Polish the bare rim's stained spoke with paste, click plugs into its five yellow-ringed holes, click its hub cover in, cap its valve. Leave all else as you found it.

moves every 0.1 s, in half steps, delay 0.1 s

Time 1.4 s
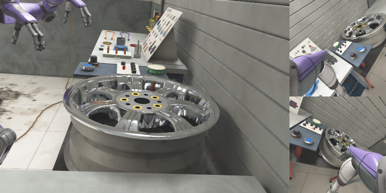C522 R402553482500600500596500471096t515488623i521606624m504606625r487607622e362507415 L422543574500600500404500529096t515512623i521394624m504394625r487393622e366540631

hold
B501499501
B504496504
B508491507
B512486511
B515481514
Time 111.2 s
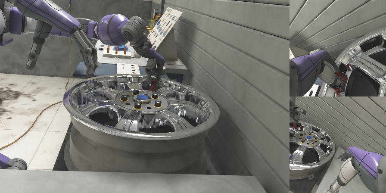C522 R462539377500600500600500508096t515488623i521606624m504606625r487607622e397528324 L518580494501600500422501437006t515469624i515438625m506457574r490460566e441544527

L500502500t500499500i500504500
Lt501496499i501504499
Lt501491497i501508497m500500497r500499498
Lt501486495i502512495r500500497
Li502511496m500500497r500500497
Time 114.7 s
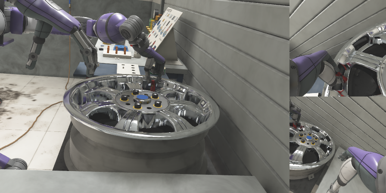C522 R462539377500600500600500508096t515488623i521606624m504606625r487607622e397528324 L518580494500600499414500449007t515470624i515437625m507457571r490460565e439543531

Lm500500502
hold
Lt500497500i500500501m500499502
L500502500t500495500i500503501
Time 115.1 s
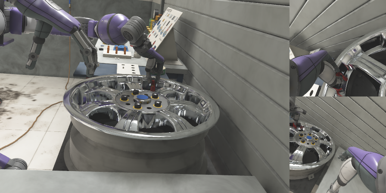C522 R462539377500600500600500508096t515488623i521606624m504606625r487607622e397528324 L518579494501600500422501437007t515470625i516439625m506457573r490460566e441542527

L500504500499500502500t500495500i500504501
Lt500499500i500502500
Lt500495498i501504498m500500499r500500499
Lt501490496i502509496m500500497r500500497
Lt501486495i502512495
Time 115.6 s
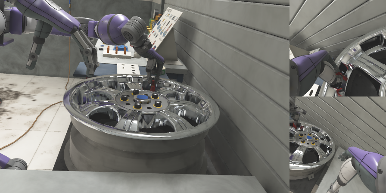C522 R462539377500600500600500508096t515488623i521606624m504606625r487607622e397528324 L518580494500600500422500437002t515466624i516442625m506456574r490460566e441543527

Lm500500497r500500497
L500498500500508500500m500500497r500500497
L503498500500550500500m500500497
L501500498500596500500m500500497r500500497e464502569
L500500500500620500500
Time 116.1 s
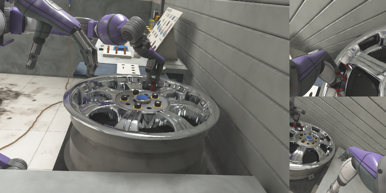C522 R462539377500600500600500508096t515488623i521606624m504606625r487607622e397528324 L518580494500600500415500447001t515465624i516443625m507456569r490460561e440543530

L500498500498622499500t502487496m500500497r500499497
L501500498497614500500e480498530
L501498498497606500500m500500497r500499498
L500498500498600499500
